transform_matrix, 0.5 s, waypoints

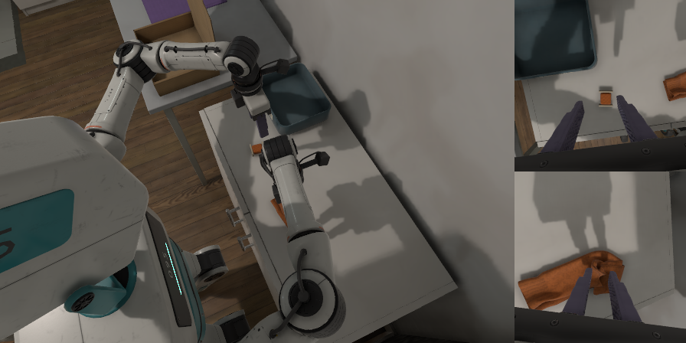R 450 17 56, 10 -44 -89, -26 -88 40, 30. L 451 315 125, 10 0 -99, -1 -100 0, 60. Base. Camera 280 -148 855, 13 41 -90, 91 -40 -5
right matrix: 0.959 -0.263 0.103 0.450 -0.194 -0.878 -0.438 0.017 0.206 0.400 -0.893 0.056; gripper: 0.030
left matrix: 0.995 -0.012 0.101 0.451 -0.012 -1.000 -0.001 0.315 0.101 0.000 -0.995 0.125; gripper: 0.060
base: 0.000 0.000 0.000

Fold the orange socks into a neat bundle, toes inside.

right matrix: 0.973 -0.226 0.053 0.512 -0.210 -0.953 -0.220 -0.037 0.100 0.203 -0.974 0.110; gripper: 0.036
left matrix: 0.996 0.057 0.067 0.446 0.059 -0.998 -0.024 0.237 0.066 0.028 -0.997 0.112; gripper: 0.051
